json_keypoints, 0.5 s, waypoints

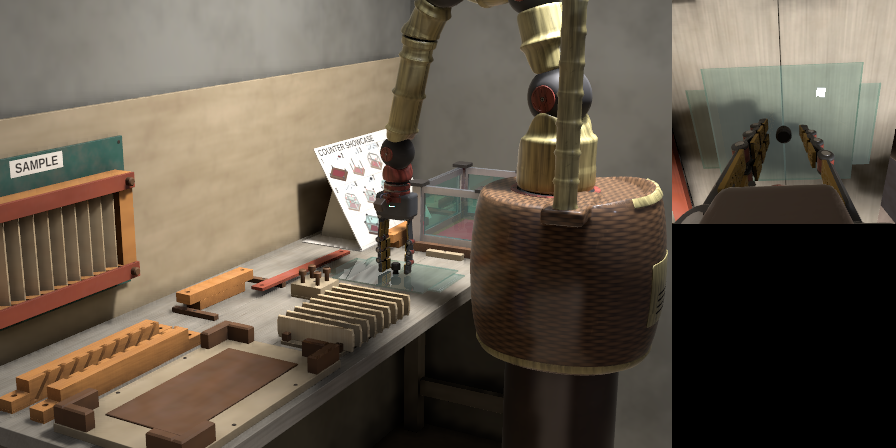R 445 -149 879, 1 0 -100, -100 10 -1, 50. Base. Camera -380 1958 1556, 41 -88 -25, -91 -42 -1
{"arm": {"points": [444.6, -149.0, 998.7, 480.0, -152.7, 878.9, 410.5, -146.0, 878.5]}, "base": [0.0, 0.0, 0.000]}

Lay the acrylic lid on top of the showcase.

{"arm": {"points": [444.9, -148.3, 999.7, 460.4, -150.2, 879.8, 430.7, -147.2, 879.6]}}
